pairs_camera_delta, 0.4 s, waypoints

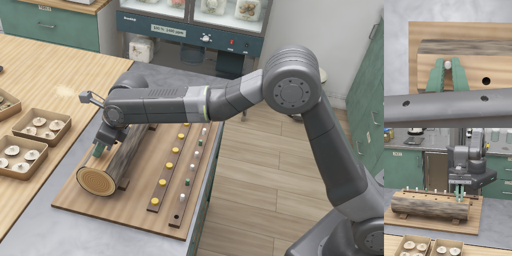R -250 60 976, -47 65 60, 12 -62 77, 11. Camera 838, 9 -77 -64

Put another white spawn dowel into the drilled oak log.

position x=+0 y=+0 z=+0 rotation rx=+0.3 ry=-0.5 rz=-0.2 grip=+19
